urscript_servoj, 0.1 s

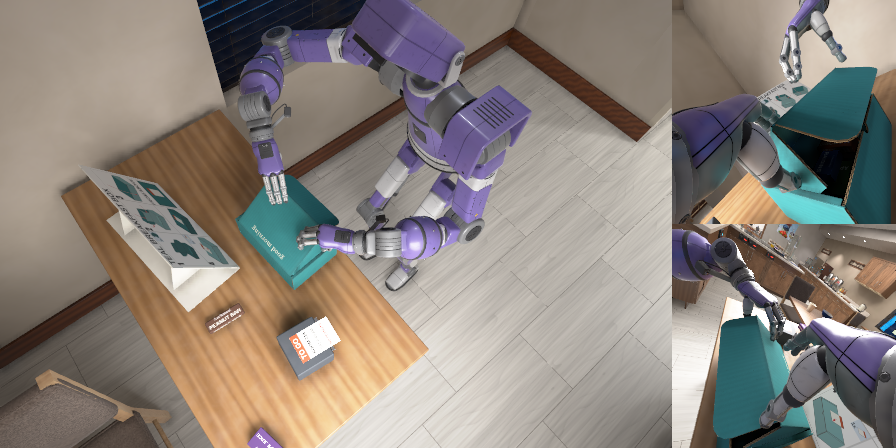R joints 72 60 -47 117 93 -56 -19, 452 -118 212, 4 22 -97, 42 88 22, 95, tips 15 -8 124, 21 101 126, 4 101 125, -12 102 122. L joints 23 13 -6 123 -127 56 145, 468 50 142, 40 -43 -81, -56 59 -59, 62, tips 13 -7 124, 21 -85 125, 4 -83 126, -13 -79 121. Torso joints 442. Base. Camera 769 497 1291, -30 -35 -89, -78 62 2
servoj([1.2600, 1.0414, -0.8216, 2.0451, 1.6154, -0.9843, -0.3379]) # right
rq_move(3) # right
set_thumb([0.015, -0.008, 0.124]) # right
set_index([0.021, 0.101, 0.126]) # right
set_middle([0.004, 0.101, 0.125]) # right
set_ring([-0.012, 0.102, 0.122]) # right
servoj([0.4061, 0.2219, -0.0997, 2.1475, -2.2118, 0.9857, 2.5316]) # left
rq_move(91) # left
set_thumb([0.013, -0.007, 0.124]) # left
set_index([0.021, -0.085, 0.125]) # left
set_middle([0.004, -0.083, 0.126]) # left
set_ring([-0.013, -0.079, 0.121]) # left
set_torso([0.442])
set_base([0.000, 0.000, 0.0000])

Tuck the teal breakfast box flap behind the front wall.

servoj([1.3500, 0.9562, -0.9240, 2.1646, 1.2355, -1.1077, 0.1858]) # right
rq_move(2) # right
set_thumb([0.015, -0.009, 0.124]) # right
set_index([0.021, 0.102, 0.126]) # right
servoj([0.4058, 0.2209, -0.1002, 2.1459, -2.2109, 0.9837, 2.5301]) # left
rq_move(95) # left
set_thumb([0.014, -0.008, 0.124]) # left
set_index([0.021, -0.084, 0.125]) # left
